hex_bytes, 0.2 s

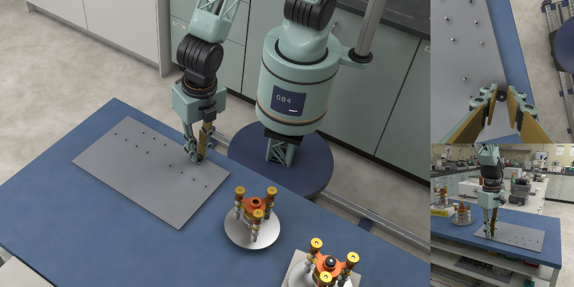R -9 1039 949, 0 100 0, 84 0 54, 20. Base. Camera 1939, 3 73 69, 100 -4 0

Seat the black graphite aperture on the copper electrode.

7F17F76F4800800800FFF800800800
